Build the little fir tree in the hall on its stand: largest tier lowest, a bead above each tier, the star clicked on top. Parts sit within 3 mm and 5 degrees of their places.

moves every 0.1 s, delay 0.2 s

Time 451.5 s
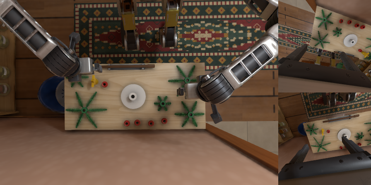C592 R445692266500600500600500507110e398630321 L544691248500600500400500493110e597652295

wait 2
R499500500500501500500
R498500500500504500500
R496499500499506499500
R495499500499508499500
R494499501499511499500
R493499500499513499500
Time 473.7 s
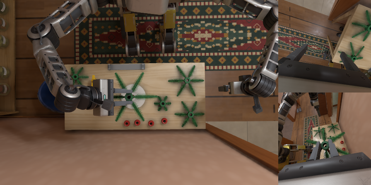C592 R487684243574567501501500400026e412684294 L594732252500600500400500493110e622699315

R500513500
R500520500
R500531500
R500540500e486515504
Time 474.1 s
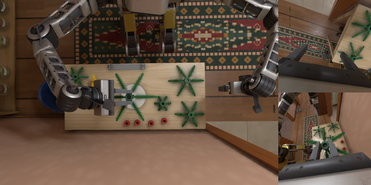C592 R487688243574567501501500400026e411686294 L594732252500600500400500493110e622699315

R500546500
R500549500
R499550500
R499550500
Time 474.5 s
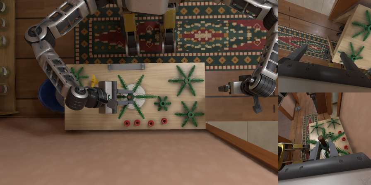C592 R487709243574567501501500400026e403695296 L594732252500600500400500493110e622699315

R500550500
R500549500e494518501
R500544500e495513502
R500537501
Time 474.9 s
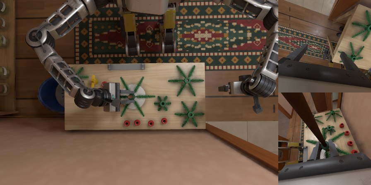C592 R487732243574567501501500400026e399705297 L594732252500600500400500493110e622699315

R500526500
R499515500
R499507500
hold
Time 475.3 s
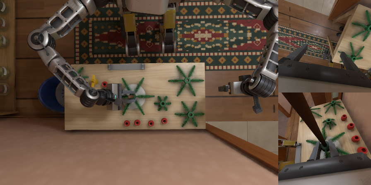C592 R487744243574567501501500400026e399709297 L594732252500600500400500493110e622699315

R500502500
hold
R500502500500500501514
hold
hold
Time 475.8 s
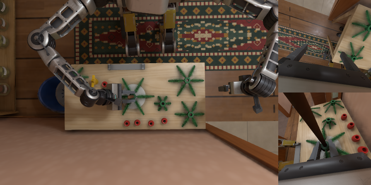C592 R487744243575567501501500400027e398709297 L594732252500600500400500493110e622699315

hold
R499499500
R494497500500501500500
R488493498500502499500
R480486491500505499497
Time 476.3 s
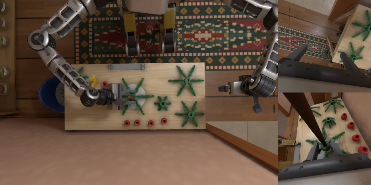C592 R487744243574567501501500400040e398709297 L594732252500600500400500493110e622699315

R475481481500508500500
R481480468500511501500
R492484457500512500500
R507499456500510500500
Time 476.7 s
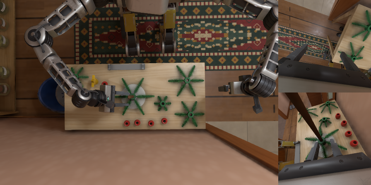C592 R478738237574567493491500400037e397707299 L594732252500600500400500493110e622699315

R518513460500508500500e527499475
R525523467500505500500
R526525475500503500500
R520521484500502500500
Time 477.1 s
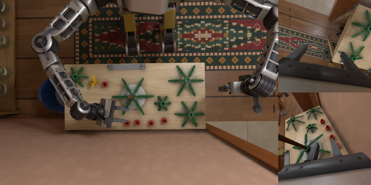C592 R482738219573567484478500403037e408707289 L594732252500600500400500493110e622699315

R512513490
R505506495
hold
hold
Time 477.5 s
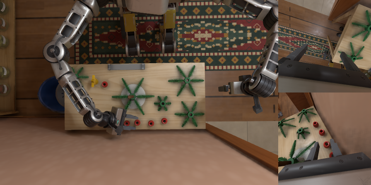C592 R489746213572567482476501403037e414709285 L594732252500600500400500493110e622699315

hold
R501504500
R502509500
R503516500
R504521499
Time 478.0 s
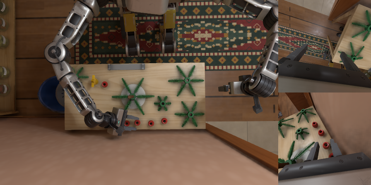C592 R490747212572567482476500403037e414711284 L594732252500600500400500493110e622699315

R504520499
R503515499
R502508499
R501504500
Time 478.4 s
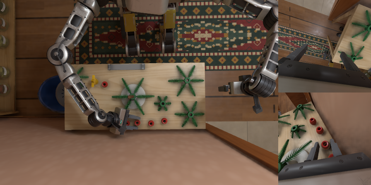C592 R491755212572567482476500403037e415714284 L594732252500600500400500493110e622699315

hold
hold
hold
R500500500500500500463
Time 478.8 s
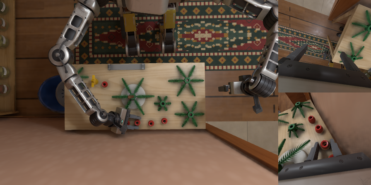C592 R492757212572567482476500403037e415715284 L594732252500600500400500493110e622699315

hold
hold
hold
R500496500500501500500
R500489499500502500500
